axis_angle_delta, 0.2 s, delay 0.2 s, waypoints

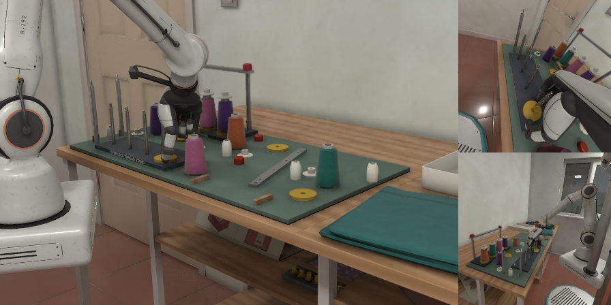R 352 302 43, -17 -4 -98, 6 100 -5, 38, tips 20 26 168, 21 108 169, 9 63 101, -14 57 90, -31 56 81. Base. Camera 281 -1173 466, 15 95 -28, 99 -17 -3

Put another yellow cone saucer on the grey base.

position: -0.1 0.0 0.7; rotation: 0.73 -0.68 0.02 0.1; gripper: 3.9; thumb: 0.1 -0.1 0.0; index: 0.0 0.0 0.0; middle: 0.0 -0.1 0.3; ring: 0.0 0.0 0.2; little: 0.1 -0.1 0.2
base: 0.0 0.0 0.0
